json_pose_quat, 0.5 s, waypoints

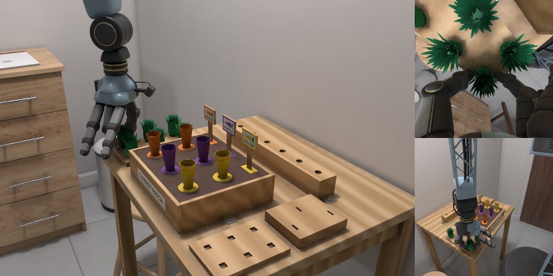R 291 466 42, 0 -1 -100, -62 -79 1, 37, tips 0 -32 176, 30 124 158, 0 29 178, -30 122 159. Camera 217 -503 472, 28 87 -42, 95 -31 0
{"arm": {"position": [0.291, 0.466, 0.042], "rotation": [0.003, 0.945, -0.326, 0.000], "gripper": 0.037, "thumb": [0.000, -0.032, 0.176], "index": [0.030, 0.124, 0.158], "middle": [0.000, 0.029, 0.178], "ring": [-0.030, 0.122, 0.159]}}

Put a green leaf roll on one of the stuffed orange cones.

{"arm": {"position": [0.291, 0.467, 0.048], "gripper": 0.014, "thumb": [0.000, -0.025, 0.175], "index": [0.030, 0.121, 0.160], "middle": [0.000, 0.021, 0.177], "ring": [-0.030, 0.122, 0.158]}}
